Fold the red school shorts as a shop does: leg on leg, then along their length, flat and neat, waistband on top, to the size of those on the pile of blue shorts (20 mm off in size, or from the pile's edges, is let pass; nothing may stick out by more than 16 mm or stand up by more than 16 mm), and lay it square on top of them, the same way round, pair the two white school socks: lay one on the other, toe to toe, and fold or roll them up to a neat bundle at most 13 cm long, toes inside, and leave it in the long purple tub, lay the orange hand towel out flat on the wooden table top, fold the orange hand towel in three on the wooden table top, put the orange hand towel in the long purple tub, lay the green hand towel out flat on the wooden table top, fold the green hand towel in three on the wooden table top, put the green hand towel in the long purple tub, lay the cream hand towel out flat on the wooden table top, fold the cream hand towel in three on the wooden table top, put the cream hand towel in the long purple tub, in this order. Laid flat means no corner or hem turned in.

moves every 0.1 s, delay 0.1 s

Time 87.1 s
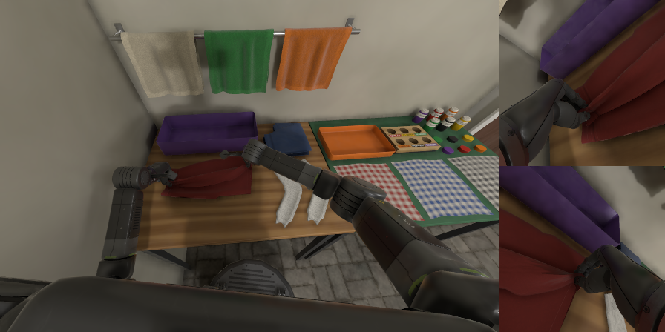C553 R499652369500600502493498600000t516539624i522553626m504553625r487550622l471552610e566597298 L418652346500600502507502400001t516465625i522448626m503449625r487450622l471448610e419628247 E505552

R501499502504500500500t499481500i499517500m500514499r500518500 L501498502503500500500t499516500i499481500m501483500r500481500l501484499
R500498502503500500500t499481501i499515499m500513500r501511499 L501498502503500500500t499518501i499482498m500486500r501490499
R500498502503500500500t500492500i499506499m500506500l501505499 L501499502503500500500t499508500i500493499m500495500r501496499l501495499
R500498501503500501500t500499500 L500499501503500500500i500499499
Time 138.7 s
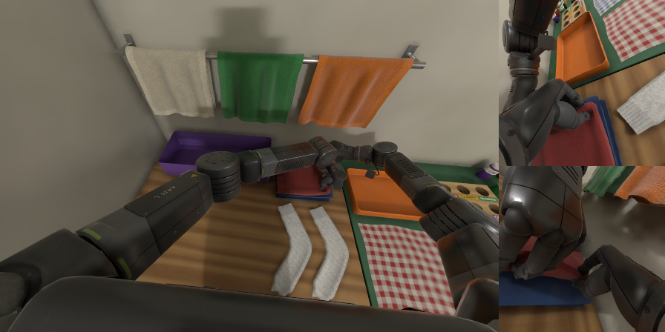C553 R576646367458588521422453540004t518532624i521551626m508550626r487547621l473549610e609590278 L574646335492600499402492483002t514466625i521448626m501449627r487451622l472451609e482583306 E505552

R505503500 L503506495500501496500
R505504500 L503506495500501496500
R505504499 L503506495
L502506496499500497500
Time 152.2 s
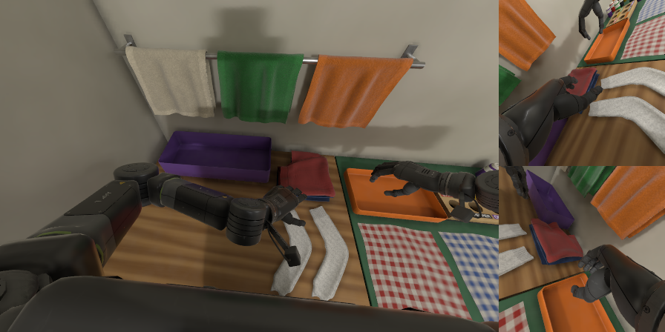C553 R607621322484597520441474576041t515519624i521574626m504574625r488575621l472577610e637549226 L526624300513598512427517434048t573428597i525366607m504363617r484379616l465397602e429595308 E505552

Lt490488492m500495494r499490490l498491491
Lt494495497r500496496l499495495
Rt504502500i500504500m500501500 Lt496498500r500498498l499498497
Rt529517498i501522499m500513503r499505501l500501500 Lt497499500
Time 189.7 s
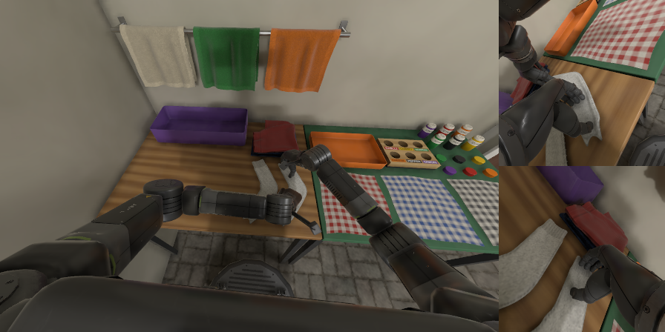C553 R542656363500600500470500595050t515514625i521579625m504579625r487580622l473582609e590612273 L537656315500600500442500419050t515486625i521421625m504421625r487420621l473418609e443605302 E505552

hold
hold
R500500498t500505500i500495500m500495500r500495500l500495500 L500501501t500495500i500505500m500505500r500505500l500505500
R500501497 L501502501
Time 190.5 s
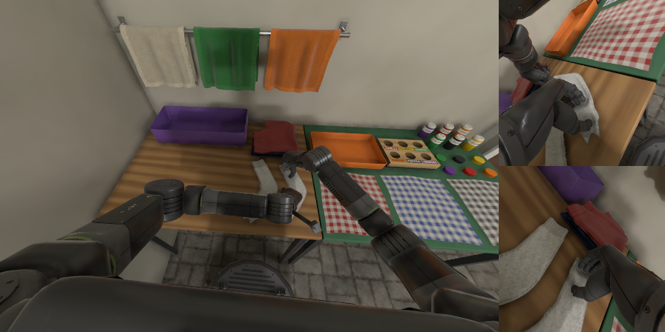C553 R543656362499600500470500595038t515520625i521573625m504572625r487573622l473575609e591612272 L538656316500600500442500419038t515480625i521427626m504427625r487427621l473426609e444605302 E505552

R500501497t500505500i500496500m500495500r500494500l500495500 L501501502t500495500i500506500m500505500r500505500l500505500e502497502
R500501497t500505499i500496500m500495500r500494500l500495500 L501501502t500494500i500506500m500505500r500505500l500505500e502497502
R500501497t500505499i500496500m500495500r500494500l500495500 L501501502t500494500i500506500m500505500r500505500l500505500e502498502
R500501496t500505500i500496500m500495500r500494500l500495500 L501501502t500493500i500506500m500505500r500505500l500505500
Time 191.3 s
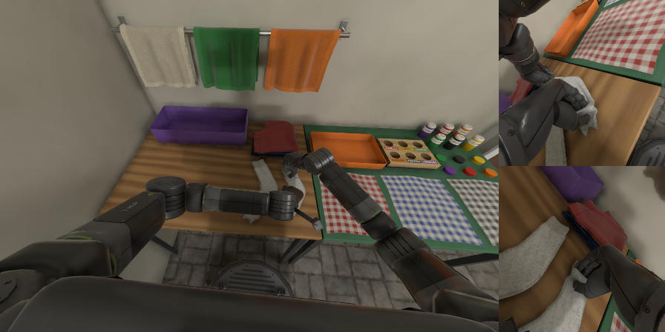C553 R543656359500600500470500595017t515529624i521563625m504560625r487558622l472562609e592613270 L540656318500600500442500419013t514468625i521440626m504440625r487440622l472438609e445603303 E505552

R501501496t500505500i500496500m500495500r500494500l500495500 L501502501t501493500i500506500m500505500r500505500l500505500
R501501496t500506500i500496500m500495500r500494500l500495500 L501501501i500505500m500505500r500505500l500505500
R501501497t500505500i500495500m500495500r500494499l500495500 L500501501t500495500i500506500m500505500r500505500l500505500
R500501497t500505500i500495500m500495500r500495499l501494500 L501502502t500492500i500507499m500505500r500505500l500505500
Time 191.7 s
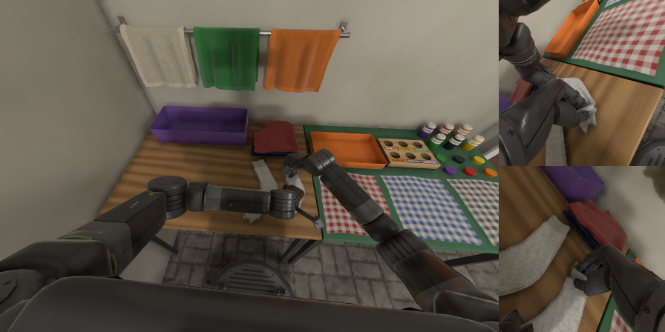C553 R544656358499600500470500595006t515534625i521558625m504554625r487551622l472556609e593613269 L540656319500600500442500418002t515463625i521446626m504446625r487446622l472444609e446603304 E505552

R500501497t499506500i500495500m500495500l501494500 L501502502t500491499i500507498m500505500r500505500l500506500
R500501497t499506500i500495500m500495500 L501502502t500495498m500506499r500505500
Rt500507500i500494500m500495500l500497500 Lt501486496i499508497m500504498
Rt500508499i500493499 Lt503469489i498514494m500507496
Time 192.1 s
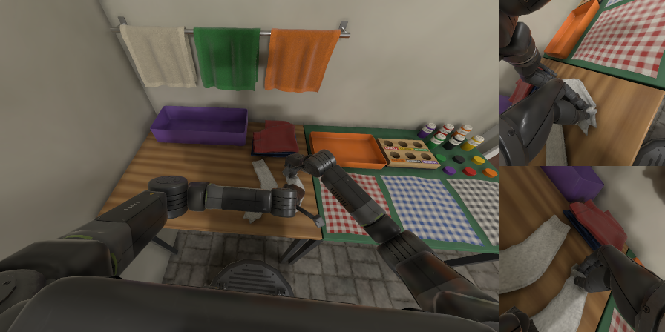C553 R544655358499600500470500595000t515537626i521553626m503550627r487547621l473549609e593613268 L541655320500600500442500419000t514465626i522451625m504450626r487452622l472451609e447603304 E505552

Rt500511497m501496498 Lt505457482i497519491m501509495
Rt502526490i499487495m501492496 Lt506454479i495520490m501511495
Rt504538482i498481491m501488493 Lm501511494
Rt504541479i497478490m501487493
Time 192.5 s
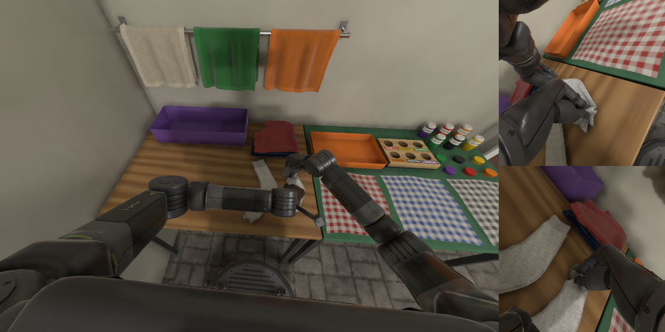C553 R544655358499600500470500595000t516538626i522552626m504549627r487547621l472549609e593613268 L541656320500600500442500419000t514461626i523449626m502450626r487453622l472451609e447603304 E505552

Lt506457479
R499502499 Li495523489
hold
R499499499 L499499500
R499494499 L498494500
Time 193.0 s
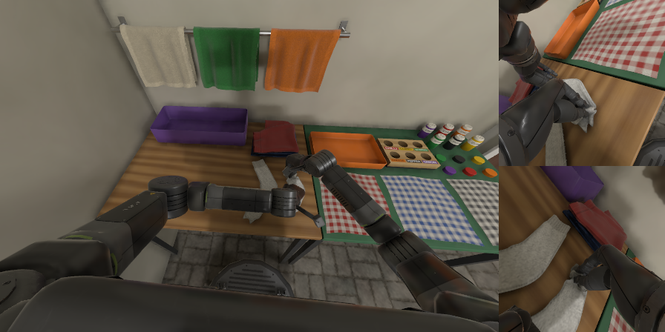C553 R544655357499600500470500595000t517538626i522552626m507550627r487547621l472549609e593613268 L541656320500600500442500419000t514460626i523449626m501450626r487453622l472451609e447603304 E505552

R499488499 L498488501
R498483500 L499483500
R497480500 L498480499
R497480500 L497480499
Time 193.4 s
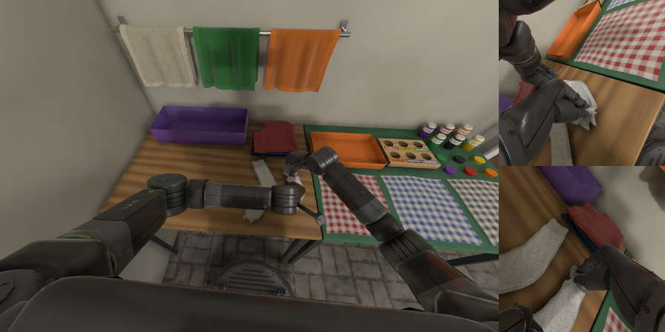C553 R544650357500600500470500595000t517538626i522552626m507550627r487547621l472549609e594612269 L541650320500600500442500419000t514460626i523449626m501450626r487453622l472451609e446601305 E505552

R496481499 L496482500
R495483499 L495483500
R493485500 L493486500e495492506
R490488501 L490488499
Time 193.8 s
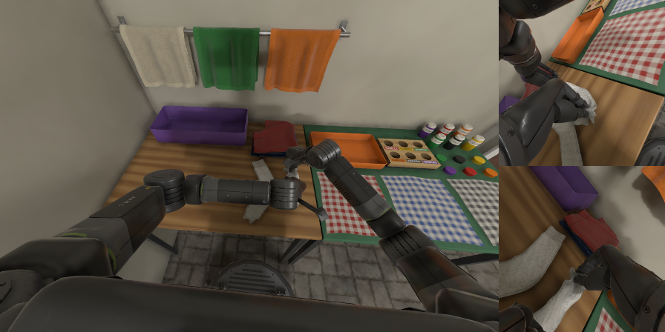C553 R542643357500600500470500595000t517538626i522552626m507550627r487547621l472549609e594610271 L539643320500600500442500419000t514460626i523449626m501450626r487453622l472451609e445599307 E505552

R484491500 L485491500
R479492501 L479492501
R475493501500499499500 L475494501
R473495501 L473495501
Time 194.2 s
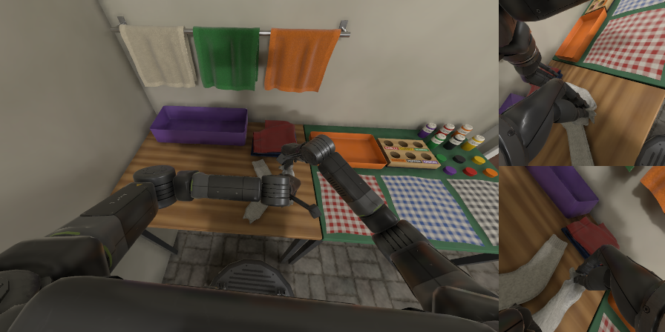C553 R536640358500600500470500595000t517538626i522552626m507550627r487547621l472549609e591611274 L533640321500600500442500418000t514460626i523449626m501450626r487453622l472451609e440597308 E505552

R474497501 L474497501
R477498501 L477499501
R479501501 L480501501
R482504500 L482504501e482496498
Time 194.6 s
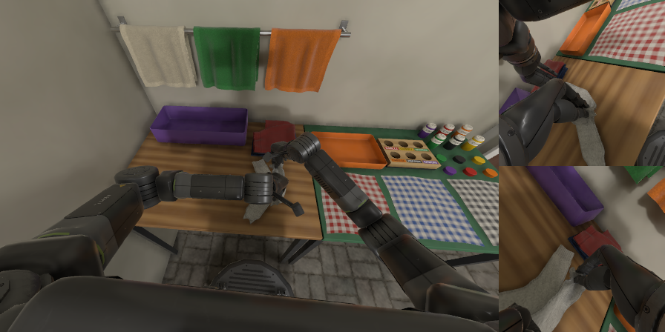C553 R526640359500600500469500595000t517538626i522552626m507550627r487547621l472549609e584611278 L523640322500600500442500419000t514460626i523449626m501450626r487453622l472451609e430597307 E505552

R485505500 L484505500
R486506500 L486506500
R487506500 L488507500
R489506500 L489506500
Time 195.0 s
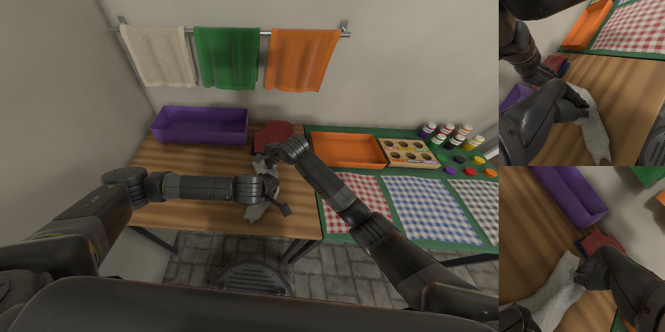C553 R520642359500600500469501595000t517538626i522552626m507550627r487547621l472549609e579612279 L517642322500600500442500419000t514460626i523449626m501450626r487453622l472451609e423596305 E505552

R493504500 L492504499
hold
hold
R500499498
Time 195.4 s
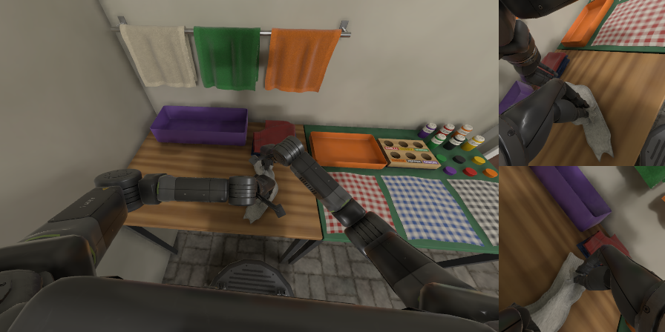C553 R517644359500600500469500595000t517538626i522552626m507550627r487547621l472549609e577613280 L514644322500600500442500419000t514460626i523449626m501450626r487453622l472451609e420596304 E505552

hold
R500499499
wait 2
L501499499
hold
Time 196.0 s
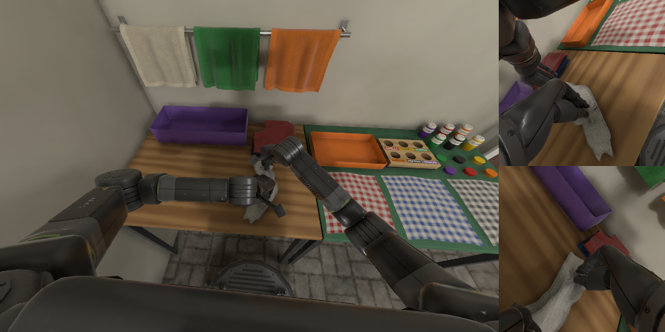C553 R517644359500600500469500595000t517538626i522552626m507550627r487547621l472549609e577613280 L514644322500600500442500419000t514460626i523449626m501450626r487453622l472451609e420596304 E505552

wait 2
R499501499 L499501499
R499504499 L499504499
R498507499 L498507499
R498508499 L498508499
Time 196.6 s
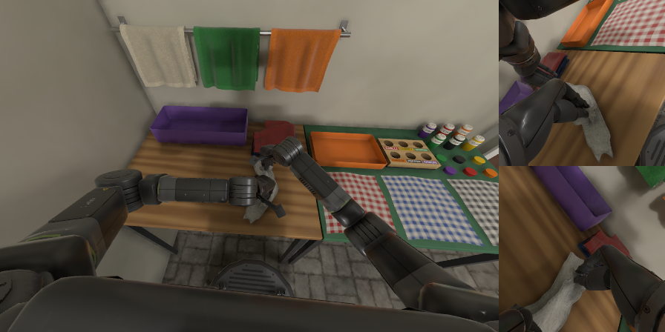C553 R517645359500600500470501595000t517538626i522552626m507550627r487547621l472549609e576613279 L514645322500600500442500419000t514460626i523449626m501450626r487453622l472451609e420597303 E505552

R497509499 L497510500
R498510499 L497511500
R497510499 L497510499
R497510500 L497510499
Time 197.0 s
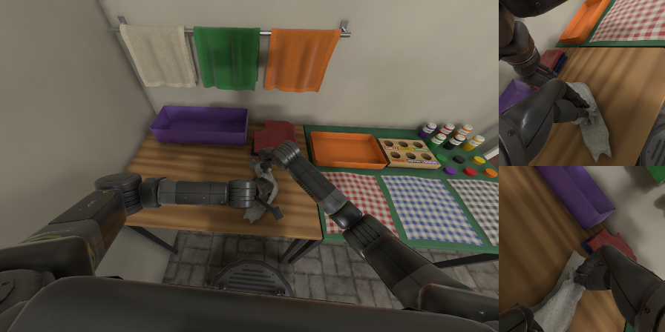C553 R516650359500600500469501595000t517538626i522552626m507550627r487547621l472549609e575614278 L513650323500600500442500419000t514460626i523449626m501450626r487453622l472451609e419599302 E505552

R497509499 L497509500
R497509499 L497509500
R497507499 L497507499
R498505500 L498505499
